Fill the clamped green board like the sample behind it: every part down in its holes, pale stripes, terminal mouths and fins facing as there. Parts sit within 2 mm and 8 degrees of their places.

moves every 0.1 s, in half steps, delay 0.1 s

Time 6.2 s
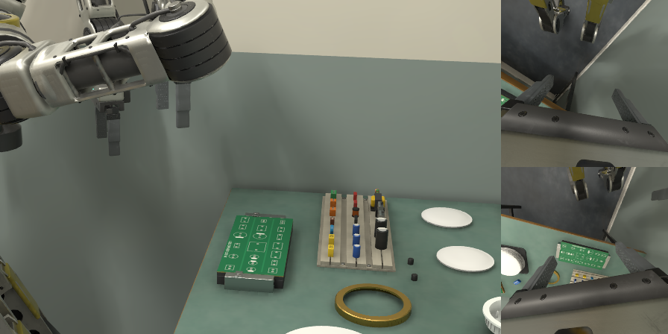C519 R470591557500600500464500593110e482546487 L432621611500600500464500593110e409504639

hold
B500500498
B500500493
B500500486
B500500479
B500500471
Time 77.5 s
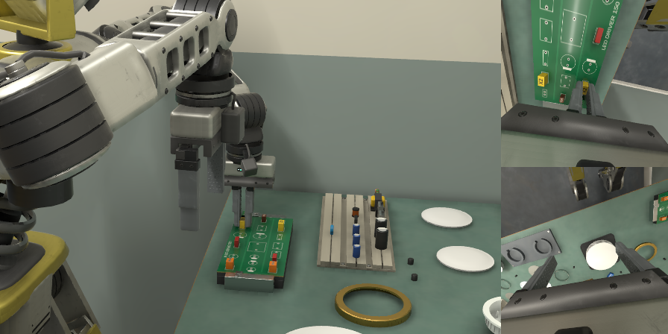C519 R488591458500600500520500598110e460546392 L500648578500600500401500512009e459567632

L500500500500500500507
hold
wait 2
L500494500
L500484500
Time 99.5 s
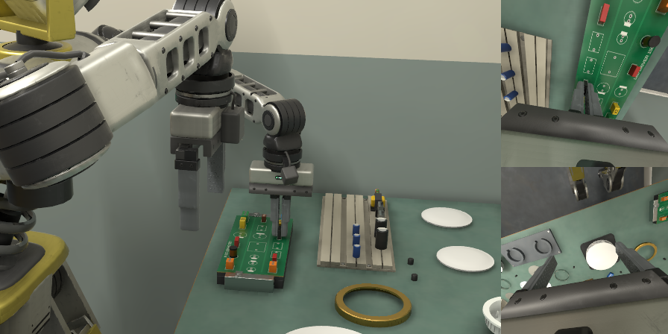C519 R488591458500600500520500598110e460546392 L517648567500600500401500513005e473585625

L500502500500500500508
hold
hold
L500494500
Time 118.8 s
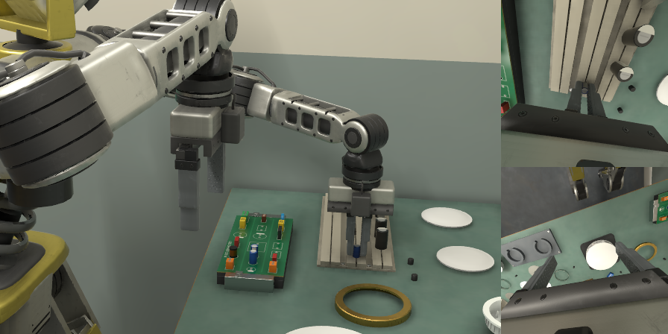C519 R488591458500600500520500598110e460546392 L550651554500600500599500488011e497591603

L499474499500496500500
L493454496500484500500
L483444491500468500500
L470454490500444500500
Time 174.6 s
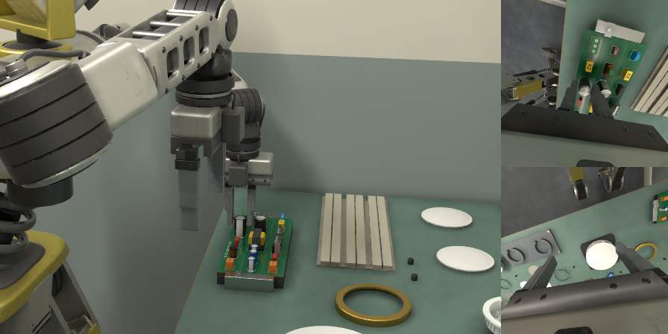C519 R488591458500600500520500598110e460546392 L499642569500600500599500487025e464572630

L506430497
L521418490
L540420481500500500524
L563434470e570540469
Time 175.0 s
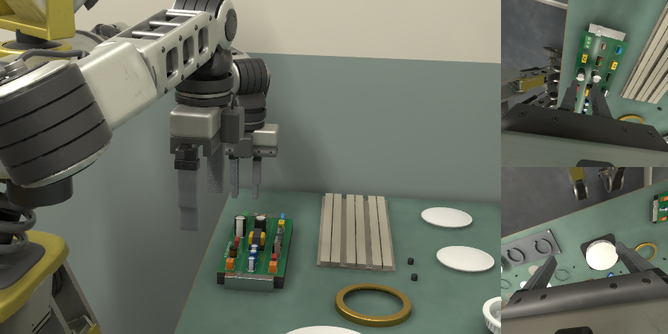C519 R488591458500600500520500598110e460546392 L503626567501600500599499487025e467572629

L577450465
L577472465
L566492470
L544500480
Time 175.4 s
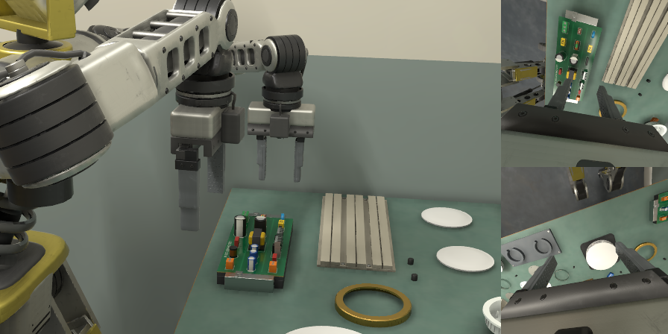C519 R488591458500600500520500598110e460546392 L519619560500600500599500487049e483581620

L524500491500500500500
hold
hold
hold
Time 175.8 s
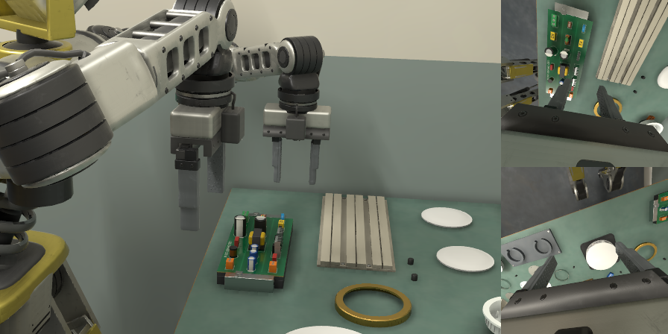C519 R488591458500600500520500598110e460546392 L522619559500600500599500487049e485582618

hold
hold
hold
hold
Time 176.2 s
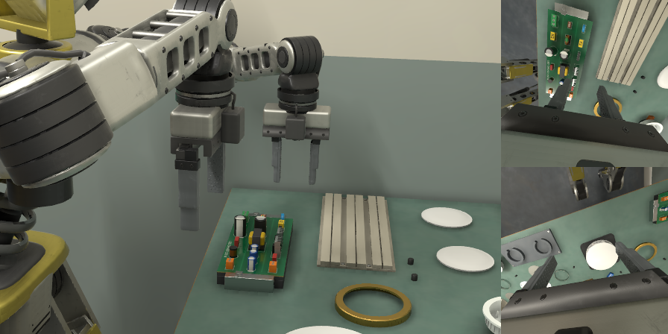C519 R488591458500600500520500598110e460546392 L522619559500600500599500487049e485582618

hold
hold
hold
hold
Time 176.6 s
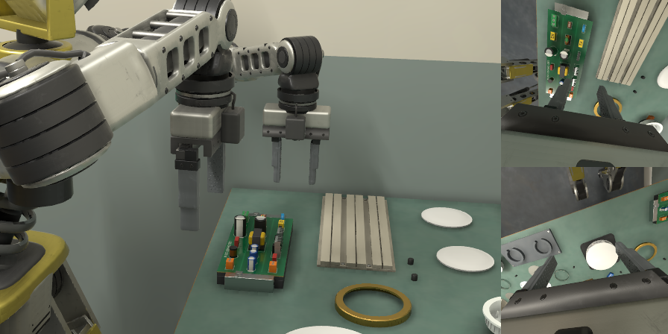C519 R488591458500600500520500598110e460546392 L522619559500600500599500487049e485582618

done
